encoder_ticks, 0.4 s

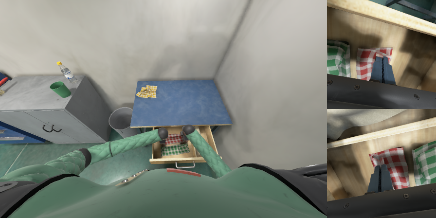R joints -10 23 -24 109 10 -79 -60, 506 -208 713, 22 0 -98, -98 0 -22, 2. L joints 24 27 -77 104 17 -80 -16, 489 -12 711, 22 0 -98, 98 0 22, 2. Torso joints 906. Base. Camera 132 -5 1655, 58 -3 -81, -5 -100 0
1934,2314,1769,3294,2159,1151,1367,2,2316,2354,1178,3230,2239,1135,1871,2,906,0,0,2048

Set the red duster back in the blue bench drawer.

1951,2310,1767,3273,2200,1090,1357,2,2315,2348,1188,3213,2314,1122,1845,1,905,0,0,2048
